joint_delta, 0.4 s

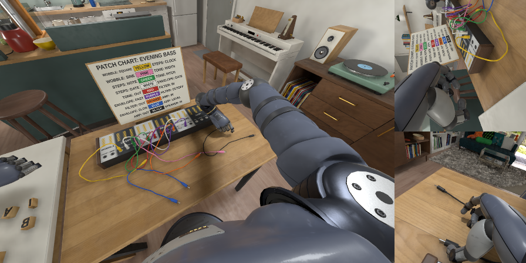R joints 84 21 -134 49 -72 102 19, 516 -377 23, -6 -43 -90, -97 -17 14, 46, tips 14 5 121, 15 88 122, 7 44 74, -10 40 66, -22 39 59. L joints -39 80 32 105 -62 38 74, 506 440 175, 70 12 -70, -18 98 0, 10, tips 17 -29 107, 17 -65 107, 6 -43 74, -10 -40 66, -21 -40 59. Torso joints 661. Base. Camera 121 -28 606, 58 -24 -78, -38 -93 0

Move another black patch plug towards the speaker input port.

R476522552496506506576487t501510497i501491499m500500498r500500498l501500498 L500500500500499500501501t500500500i500500500m500500500r500500500l500500499 B500500500
